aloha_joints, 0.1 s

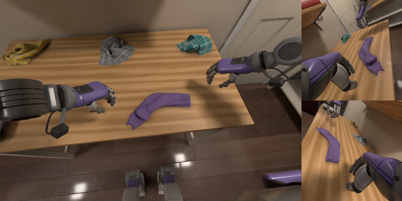R joints 124 84 -124 112 108 -34 -43, 414 -302 879, 0 0 -100, 58 81 0, 29, tips 15 25 124, 21 69 125, 4 69 125, -12 70 121. L joints 111 72 -115 144 39 -41 43, 342 132 900, 2 -3 -100, -68 73 -4, 24, tips 15 -27 124, 21 -66 126, 4 -66 126, -13 -67 121. Torso joints 437. Base. Head -6 63. Camera 147 -6 1300, 45 -4 -89, -10 -100 0
[1.943, 1.265, -2.014, 2.507, 0.683, -0.723, 0.747, 0.25, 0.015, -0.027, 0.124, 0.021, -0.066, 0.126, 0.004, -0.066, 0.126, -0.013, -0.067, 0.121, 2.158, 1.462, -2.159, 1.949, 1.878, -0.602, -0.747, 0.30, 0.015, 0.025, 0.124, 0.021, 0.069, 0.125, 0.004, 0.069, 0.125, -0.012, 0.070, 0.121, 0.437, 0.000, 0.000, 0.000, -0.098, 1.100]

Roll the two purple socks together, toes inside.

[1.901, 1.197, -1.993, 2.496, 0.615, -0.766, 0.832, 0.25, 0.015, -0.027, 0.124, 0.021, -0.066, 0.126, 0.004, -0.066, 0.125, -0.013, -0.067, 0.121, 2.154, 1.455, -2.158, 1.937, 1.898, -0.611, -0.768, 0.31, 0.015, 0.025, 0.124, 0.021, 0.069, 0.125, 0.004, 0.070, 0.125, -0.012, 0.070, 0.121, 0.437, 0.000, 0.000, 0.000, -0.098, 1.098]
